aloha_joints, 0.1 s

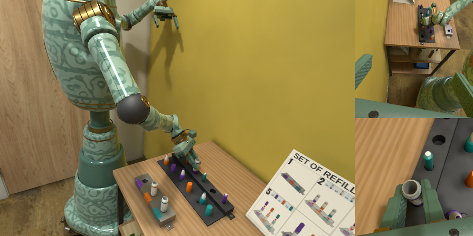R joints 30 48 -76 93 21 -85 -42, 424 -369 72, 54 -45 -71, -65 -76 0, 21. L joints 54 71 -20 119 -87 98 -61, 362 243 564, 16 -75 -64, -98 -18 -3, 110. Torso joints 495. Base. Camera 121 -985 636, 26 85 -46, 97 -23 12
[0.939, 1.248, -0.349, 2.071, -1.515, 1.713, -1.073, 1.00, 0.525, 0.835, -1.329, 1.628, 0.372, -1.483, -0.737, 0.19, 0.495, 0.000, 0.000, 0.000]

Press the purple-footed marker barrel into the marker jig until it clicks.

[0.938, 1.249, -0.347, 2.072, -1.514, 1.712, -1.072, 1.00, 0.516, 0.921, -1.285, 1.803, 0.450, -1.596, -0.732, 0.00, 0.496, 0.000, 0.000, 0.000]
